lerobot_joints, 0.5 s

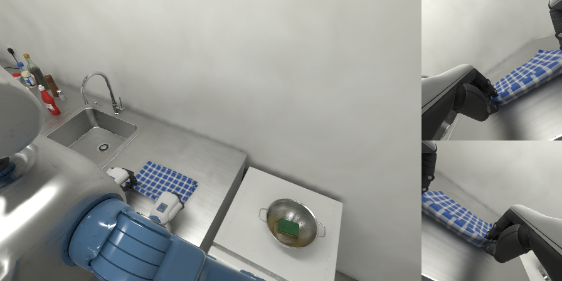R joints 19 36 -91 125 -48 -89 92, 434 -49 102, 48 1 -88, 88 0 48, 0, tips 21 50 176, 34 70 178, 8 71 177, -15 61 79, -31 59 72. L joints 27 57 -100 130 -47 -82 107, 436 203 101, 47 -1 -88, -88 0 -47, 0, tips 20 -52 176, 34 -72 177, 8 -73 179, -14 -61 79, -31 -59 72. Torso joints 637. Camera -10 -437 1149, 63 29 -72, 45 -89 3
{"right_j1.pos": 18.9, "right_j2.pos": 36.4, "right_j3.pos": -91.4, "right_j4.pos": 124.6, "right_j5.pos": -47.5, "right_j6.pos": -89.3, "right_j7.pos": 92.4, "right_grip.pos": 0, "right_thumb_x.pos": 21.4, "right_thumb_y.pos": 50.5, "right_thumb_z.pos": 176.1, "right_index_x.pos": 33.8, "right_index_y.pos": 70.0, "right_index_z.pos": 178.1, "right_middle_x.pos": 7.9, "right_middle_y.pos": 71.2, "right_middle_z.pos": 177.1, "right_ring_x.pos": -14.6, "right_ring_y.pos": 60.9, "right_ring_z.pos": 79.4, "right_little_x.pos": -31.1, "right_little_y.pos": 59.2, "right_little_z.pos": 72.4, "left_j1.pos": 27.1, "left_j2.pos": 56.5, "left_j3.pos": -100.2, "left_j4.pos": 129.8, "left_j5.pos": -46.9, "left_j6.pos": -82.0, "left_j7.pos": 106.5, "left_grip.pos": 0, "left_thumb_x.pos": 19.8, "left_thumb_y.pos": -52.0, "left_thumb_z.pos": 176.2, "left_index_x.pos": 33.7, "left_index_y.pos": -72.3, "left_index_z.pos": 176.9, "left_middle_x.pos": 7.5, "left_middle_y.pos": -72.5, "left_middle_z.pos": 178.6, "left_ring_x.pos": -14.3, "left_ring_y.pos": -61.1, "left_ring_z.pos": 79.4, "left_little_x.pos": -31.0, "left_little_y.pos": -59.2, "left_little_z.pos": 72.2, "t1.pos": 636.5}

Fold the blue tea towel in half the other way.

{"right_j1.pos": 19.1, "right_j2.pos": 36.5, "right_j3.pos": -91.2, "right_j4.pos": 125.7, "right_j5.pos": -46.0, "right_j6.pos": -89.9, "right_j7.pos": 91.5, "right_grip.pos": 34, "right_thumb_x.pos": 20.9, "right_thumb_y.pos": 32.6, "right_thumb_z.pos": 176.1, "right_index_x.pos": 33.4, "right_index_y.pos": 98.4, "right_index_z.pos": 178.2, "right_middle_x.pos": 8.8, "right_middle_y.pos": 100.5, "right_middle_z.pos": 177.8, "right_ring_x.pos": -14.3, "right_ring_y.pos": 57.6, "right_ring_z.pos": 90.4, "right_little_x.pos": -29.8, "right_little_y.pos": 55.3, "right_little_z.pos": 83.5, "left_j1.pos": 27.2, "left_j2.pos": 57.0, "left_j3.pos": -100.0, "left_j4.pos": 130.9, "left_j5.pos": -45.2, "left_j6.pos": -81.9, "left_j7.pos": 105.5, "left_grip.pos": 34, "left_thumb_x.pos": 21.7, "left_thumb_y.pos": -31.8, "left_thumb_z.pos": 176.4, "left_index_x.pos": 33.8, "left_index_y.pos": -99.8, "left_index_z.pos": 177.6, "left_middle_x.pos": 9.3, "left_middle_y.pos": -100.5, "left_middle_z.pos": 177.6, "left_ring_x.pos": -14.1, "left_ring_y.pos": -57.0, "left_ring_z.pos": 92.9, "left_little_x.pos": -29.3, "left_little_y.pos": -55.2, "left_little_z.pos": 82.4, "t1.pos": 636.4}
